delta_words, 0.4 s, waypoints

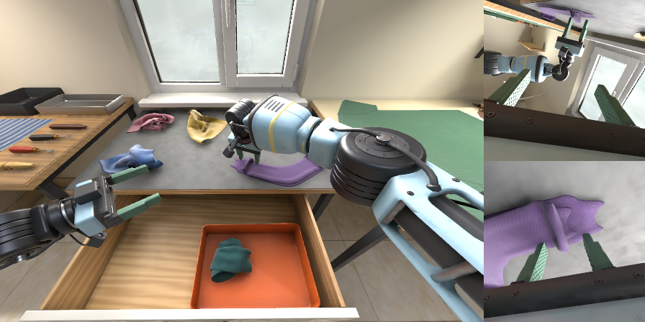R 27 414 458, 13 97 22, -91 3 42, 56. L -218 293 239, 80 6 59, -60 2 80, 101. Base. Head 0 43. Camera 610, 0 68 73, 100 0 0

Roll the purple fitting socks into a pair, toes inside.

R left 1 down 11 B500500500
